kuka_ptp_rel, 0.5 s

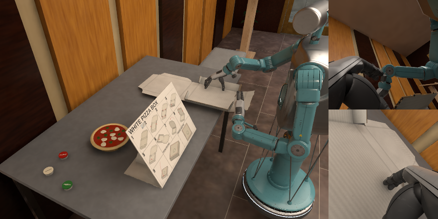R joints 47 22 -49 101 19 -78 39, 554 -93 17, 3 1 -100, 98 21 3, 96, tips 15 -10 122, 22 106 124, 4 106 125. L joints -6 17 -3 105 125 -68 -84, 345 88 72, 12 -94 -33, -29 28 -91, 96, tips 14 15 122, 21 -105 125, 4 -106 126. Torso joints 259. Base. Camera 206 1326 885, 37 -72 -59, -89 -45 -2

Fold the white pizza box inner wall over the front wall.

L: PTP_REL {A1 8.59, A2 7.41, A3 -5.63, A4 7.54, A5 -10.87, A6 0.03, A7 6.64}
L: GRIP(89.9)
L: SET_thumb({thumb_x 1.1, thumb_y -2.5, thumb_z 0.2})
